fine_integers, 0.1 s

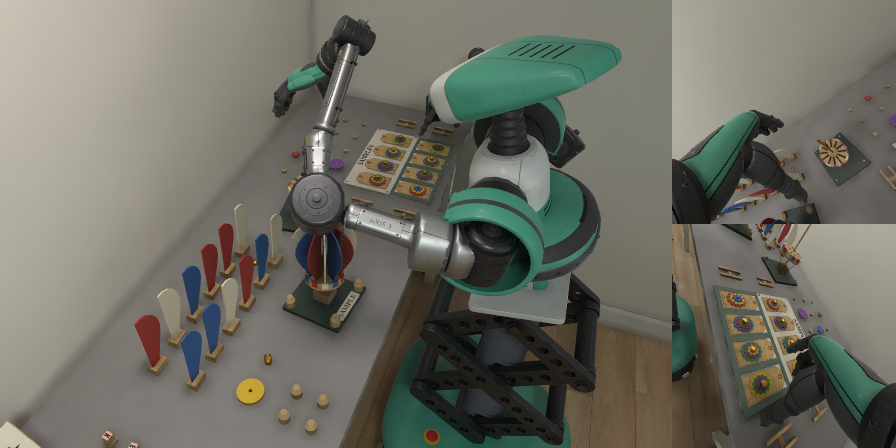R 291 -474 83, 0 0 -100, 73 69 0, 71, tips 16 -12 123, 15 105 124, 6 43 74, -10 40 66, -22 39 60. L 499 -16 343, 0 0 -100, -100 0 0, 96, tips 15 12 123, 21 -106 124, 4 -106 125, -13 -107 122, -28 -104 102. Base. Camera 60 935 975, 27 -69 -68, -93 -37 0
29100,-47402,8276,-12397,-28838,-45,7102,1555,-1170,12310,1524,10535,12361,611,4328,7424,-971,4009,6626,-2154,3925,5969,49941,-1577,34313,22232,-22188,-23,9600,1509,1201,12308,2106,-10570,12422,400,-10625,12528,-1252,-10687,12156,-2813,-10441,10220,0,0,0

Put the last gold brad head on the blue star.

29084,-47412,8263,-12398,-28836,-44,7134,1605,-1179,12322,1507,10492,12425,597,4342,7366,-971,4002,6590,-2128,3930,5988,49950,-1573,34296,22232,-22186,-27,9600,1509,1201,12308,2106,-10570,12422,400,-10625,12528,-1252,-10687,12156,-2813,-10441,10220,-69,72,33
